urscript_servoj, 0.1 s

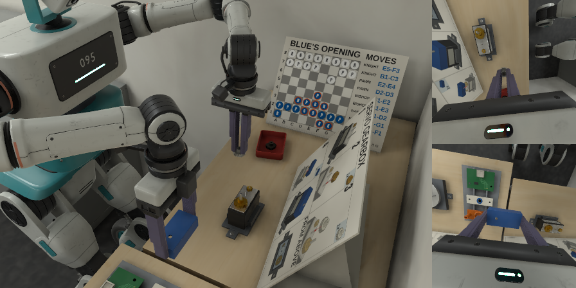R joints 112 38 -109 92 -73 85 -129, 495 -199 141, 0 0 -100, 0 100 0, 89. L joints 104 26 -98 89 -77 89 -28, 487 107 131, -1 0 -100, -100 -1 1, 13. Torso joints 244. Camera 793 -581 720, -38 70 -61, 89 46 -2
servoj([1.9630, 0.6628, -1.8992, 1.6069, -1.2679, 1.4863, -2.2602]) # right
rq_move(77) # right
servoj([1.8108, 0.4562, -1.7130, 1.5467, -1.3452, 1.5519, -0.4840]) # left
rq_move(229) # left
set_torso([0.244])

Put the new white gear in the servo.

servoj([1.9626, 0.6637, -1.8987, 1.6067, -1.2671, 1.4860, -2.2612]) # right
rq_move(97) # right
servoj([1.7846, 0.2884, -1.7018, 1.3398, -1.3569, 1.5480, -0.5289]) # left
rq_move(255) # left
